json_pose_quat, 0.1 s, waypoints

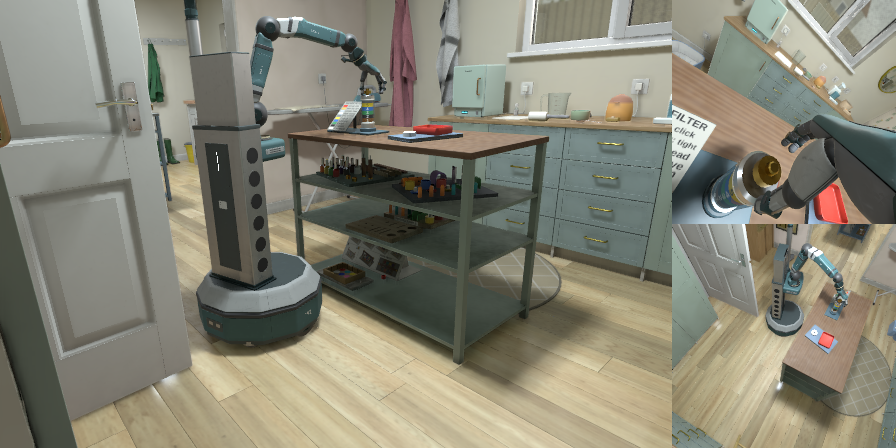R 528 -300 1012, 1 0 -100, 83 -56 1, 78, tips 15 0 124, 21 93 126, 4 93 125. Base. Camera -1295 -1372 1050, 77 55 -30, 57 -82 -4
{"arm": {"position": [0.528, -0.300, 1.012], "rotation": [0.003, 0.884, 0.468, 0.001], "gripper": 0.078, "thumb": [0.015, 0.000, 0.124], "index": [0.021, 0.093, 0.126], "middle": [0.004, 0.093, 0.125]}, "base": [0.000, 0.000, 0.000]}

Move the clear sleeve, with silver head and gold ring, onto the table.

{"arm": {"position": [0.526, -0.287, 1.012], "rotation": [0.000, 0.889, 0.458, 0.001], "gripper": 0.077}}
